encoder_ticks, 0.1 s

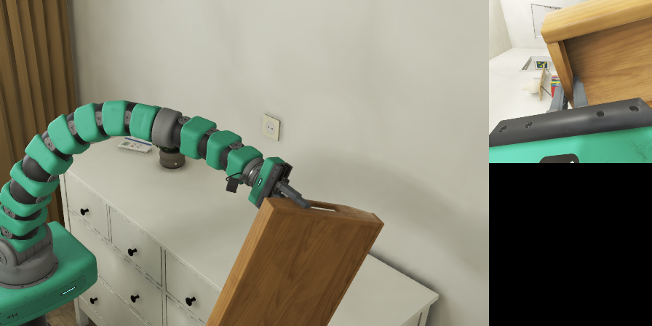R joints -20 9 -14 16 -55 10 -22, 732 349 504, 98 3 -18, -17 -30 -94, 10. Torso joints 418. Camera 1392 -469 1152, -63 62 -47, 68 73 5
1823,2155,1884,2235,1424,2159,1794,10,418

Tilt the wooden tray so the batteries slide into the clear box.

1873,2132,1814,2268,1326,2134,2044,0,418
